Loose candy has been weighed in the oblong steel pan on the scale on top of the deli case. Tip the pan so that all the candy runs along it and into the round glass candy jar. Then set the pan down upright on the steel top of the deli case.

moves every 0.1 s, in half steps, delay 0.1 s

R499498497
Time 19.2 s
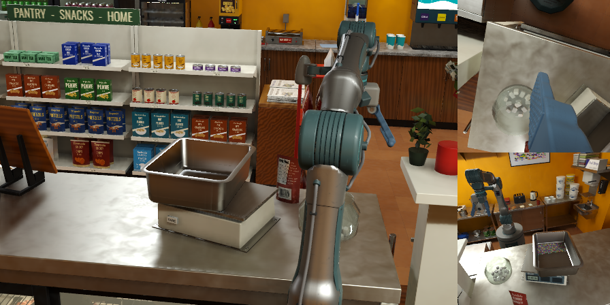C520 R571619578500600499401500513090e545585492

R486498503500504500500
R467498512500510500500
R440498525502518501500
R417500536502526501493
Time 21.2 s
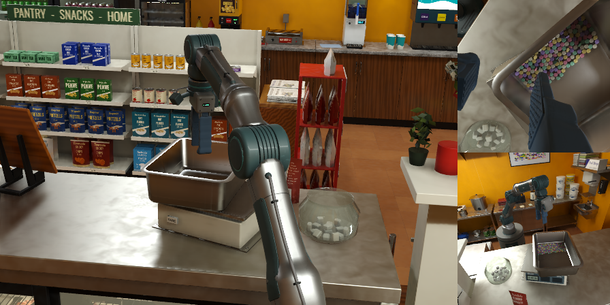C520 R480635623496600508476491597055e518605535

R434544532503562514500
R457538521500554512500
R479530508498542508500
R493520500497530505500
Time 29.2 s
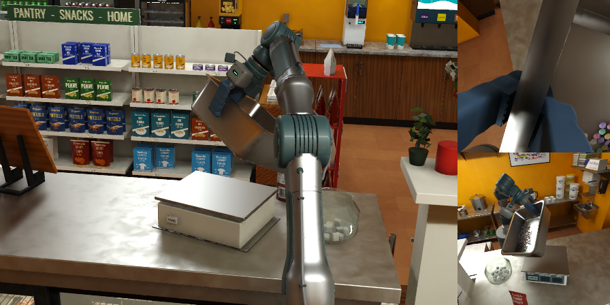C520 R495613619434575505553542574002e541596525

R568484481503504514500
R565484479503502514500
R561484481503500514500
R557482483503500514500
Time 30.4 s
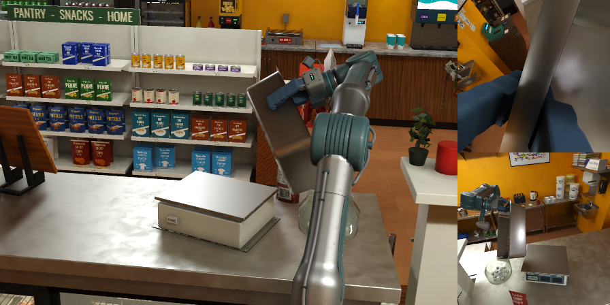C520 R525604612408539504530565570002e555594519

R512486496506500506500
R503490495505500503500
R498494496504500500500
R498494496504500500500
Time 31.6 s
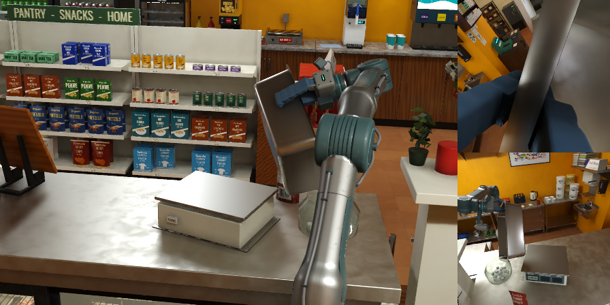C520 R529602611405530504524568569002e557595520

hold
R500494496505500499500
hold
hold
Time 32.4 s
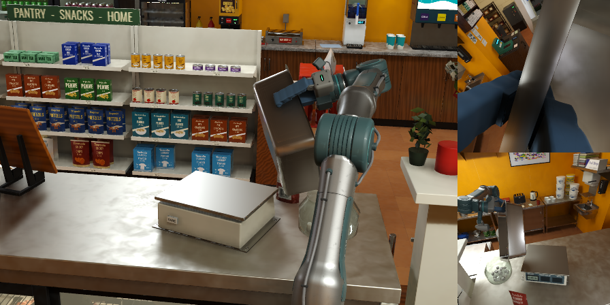C520 R528602611405530504524569569002e557595520

R521482515504510512500
R535478524504514516500
R543476526506516518500
R547476526506516520500
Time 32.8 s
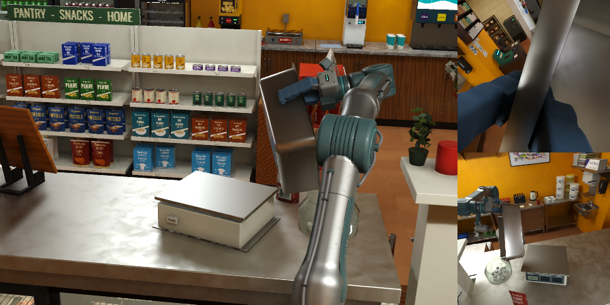C520 R533600615403520510522571567002e560596521

R548478525506516520500
R546478521505516519500
R542478516506514518500
R539480510507514516500
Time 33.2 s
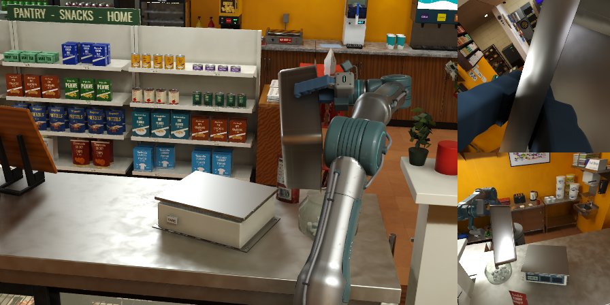C520 R543596621403506522519574565002e564597521

R534484506507512516500
R528484503508512514500
R523486500508510514500
R520486498507510511500
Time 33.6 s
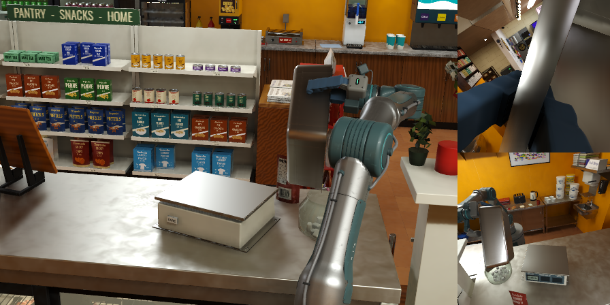C520 R550594623404496529516575564002e565596520

R518488497507508511500
R518490497508508510500
R517492499508508510500
R515490498506508509500
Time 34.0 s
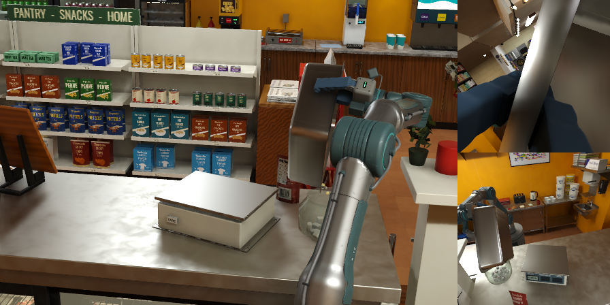C520 R555593623408487536515575565002e566595518

R513490494506506509500
R514490492508506510500
R513492494508506510500
R513492494508508510500
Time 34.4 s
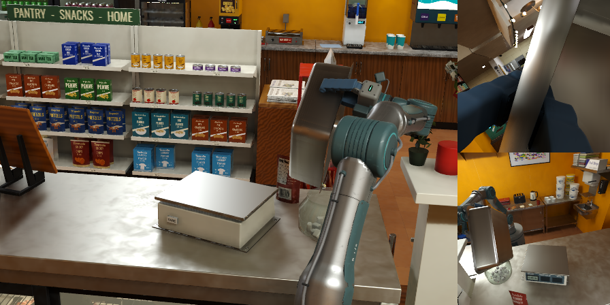C520 R558593623410481540513575565002e566595516

R513492494509508508500
R514490492509506508500
R514492492509506508500
R514494492508506510500
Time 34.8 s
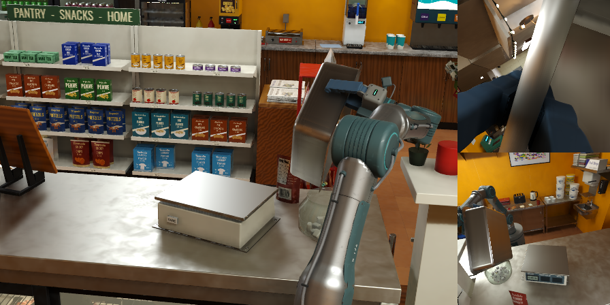C520 R562592622414476544513574566002e566594514

R512494491510508511500
R512492488510506511500
R512492488511506509500
R511494490509506508500
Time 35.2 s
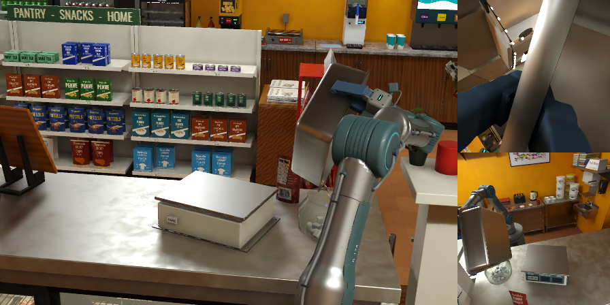C520 R566592621419468548511573567002e566593512

R511494490509508508500
R512494488508508510500
R512496488511506509500
R512496488511506509500
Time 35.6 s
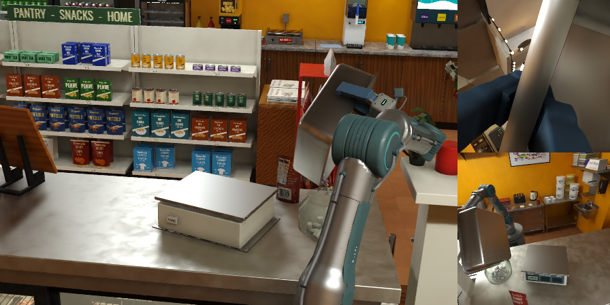C520 R569593619423463552511573568002e565592510

R510496487511506509500
R510496487509506508500
R509496485509506508500
R508496486511506509500
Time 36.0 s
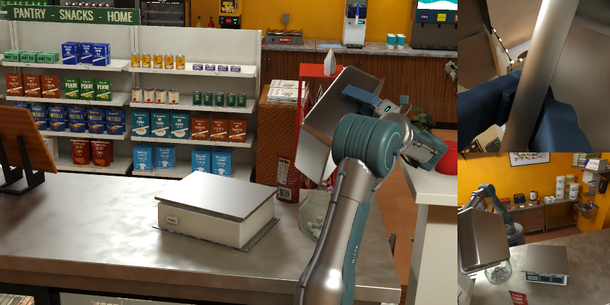C520 R572594618427458554510571569002e565592509

R506496487511506509500
R502496492509504505500
R499494495
hold
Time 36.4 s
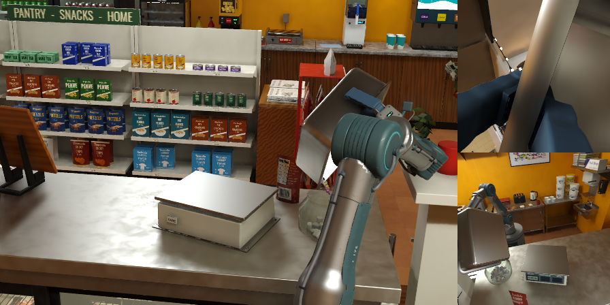C520 R574594616432453556510570571002e565591508

hold
hold
hold
hold
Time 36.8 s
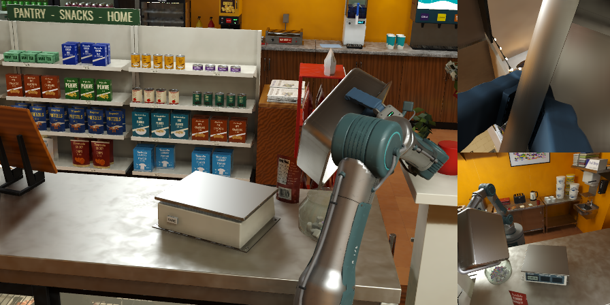C520 R574594616432453556510570571002e565591508

hold
hold
R493490496
hold
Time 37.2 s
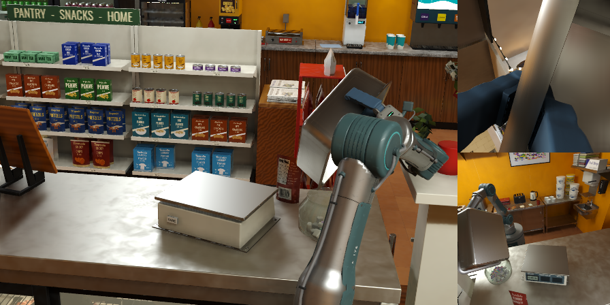C520 R574594616432453556510570571002e565591508

hold
hold
hold
hold
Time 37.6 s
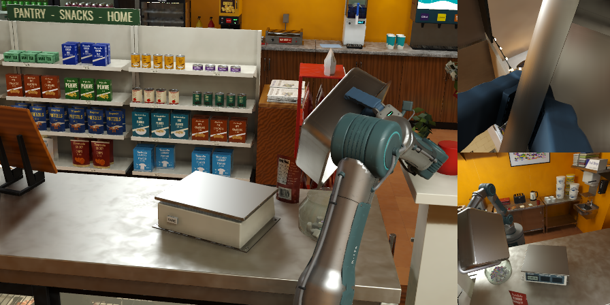C520 R574594616432453556510570571002e564591508

R478486505505500496500
R456478518501500491500
R427468531496500484500
R403464539493500477500
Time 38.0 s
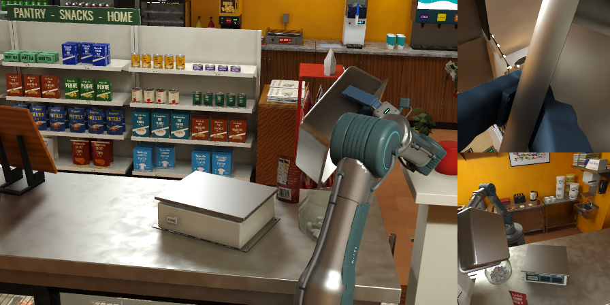C520 R571593618430457557513571569002e563591507

R384464544489500472500
R374468545488500469500
R369476542488498469500
R365484537489498468500
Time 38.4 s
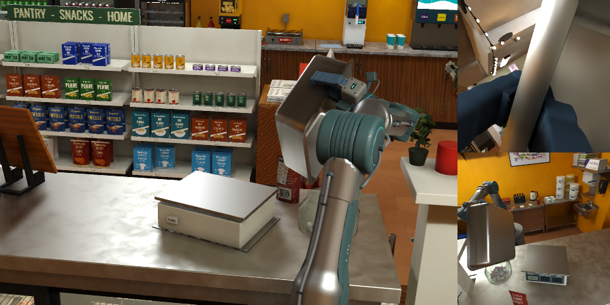C520 R550588628424478561527575560002e555588504

R364492532489494468500
R362496523489492468500
R361502516489486468500
R361508509490484466500
